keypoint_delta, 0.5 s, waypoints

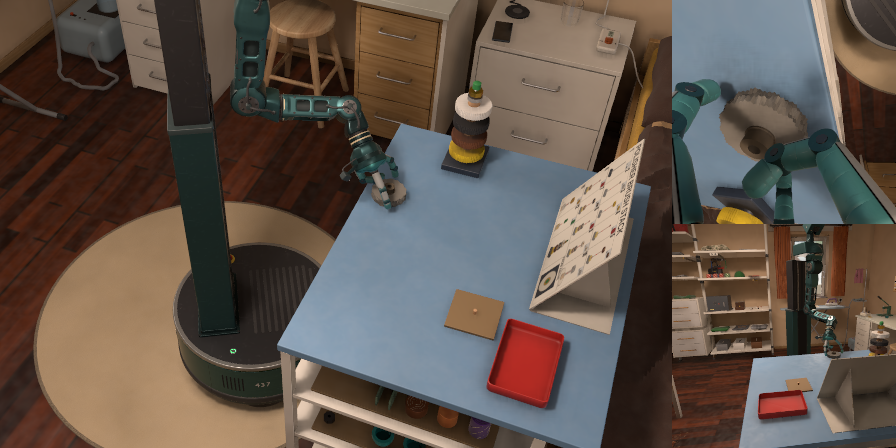R 132 1526 1671, 29 96 -6, -30 15 94, 95, tips 0 -72 153, -19 -11 99, -65 37 153. Base. Camera 1545, 1 70 71, 100 -1 0

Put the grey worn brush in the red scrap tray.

R500508500496501513504497487t500514503i500500500m514492503 B500500500
